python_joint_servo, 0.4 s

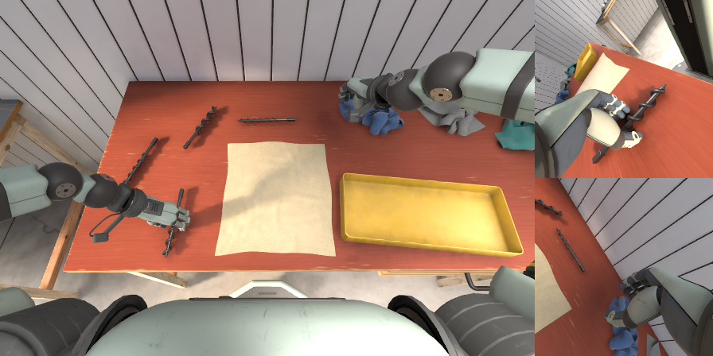R joints 124 44 44 108 30 15 -47, 573 -200 1030, 13 4 -99, 96 26 14, 42, tips 13 12 104, 18 67 105, 3 67 105, -10 67 102. L joints 106 71 38 118 32 -18 -142, 320 246 866, 0 0 -100, 6 100 0, 36, tips 12 -15 104, 18 -63 105, 3 -64 105, -11 -64 102. Torso joints 800. Base. Head 0 62. Camera 119 1 1514, 47 0 -88, 0 -100 0
right.servo_j([2.156, 0.775, 0.772, 1.879, 0.532, 0.265, -0.827])
right.gripper.move(0.042)
right.move_thumb(0.013, 0.012, 0.104)
right.move_index(0.018, 0.067, 0.105)
right.move_middle(0.003, 0.067, 0.105)
right.move_ring(-0.010, 0.067, 0.102)
left.servo_j([1.846, 1.239, 0.665, 2.059, 0.554, -0.306, -2.470])
left.gripper.move(0.036)
left.move_thumb(0.012, -0.015, 0.104)
left.move_index(0.018, -0.063, 0.105)
left.move_middle(0.003, -0.064, 0.105)
left.move_ring(-0.011, -0.064, 0.102)
torso.move(0.800)
base.move(0.000, 0.000, 0.000)
head.move(0.001, 1.082)

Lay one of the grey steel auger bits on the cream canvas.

right.move_middle(0.003, 0.068, 0.105)
left.servo_j([1.851, 1.239, 0.662, 2.060, 0.561, -0.313, -2.479])
left.gripper.move(0.029)
left.move_thumb(0.012, -0.020, 0.104)
left.move_index(0.018, -0.058, 0.105)
left.move_middle(0.003, -0.058, 0.105)
left.move_ring(-0.011, -0.058, 0.102)
head.move(0.004, 1.080)
